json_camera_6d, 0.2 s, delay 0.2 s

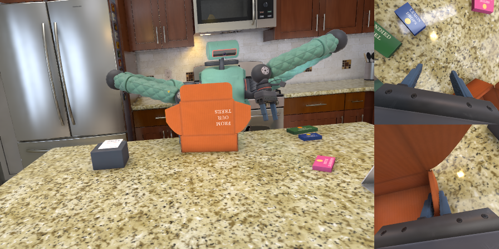R -15 74 1175, -2 93 -36, -99 4 15, 13. L 375 -30 1207, 17 98 -12, -74 5 -67, 69. Base. Camera 1307, -8 -97 -24
{"right": {"position": [-0.015, 0.074, 1.175], "rotation": [-0.159, -0.357, -0.921, -0.987, 0.041, 0.155], "gripper": 0.013}, "left": {"position": [0.375, -0.030, 1.207], "rotation": [0.645, -0.208, -0.735, -0.744, 0.049, -0.667], "gripper": 0.069}, "base": [0.000, 0.000, 0.000]}

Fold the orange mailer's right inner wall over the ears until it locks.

{"right": {"position": [-0.014, 0.074, 1.171], "rotation": [-0.160, -0.352, -0.922, -0.987, 0.037, 0.157], "gripper": 0.009}, "left": {"position": [0.480, -0.041, 1.249], "rotation": [0.969, -0.136, -0.207, -0.188, 0.143, -0.972], "gripper": 0.081}, "base": [0.000, 0.000, 0.000]}
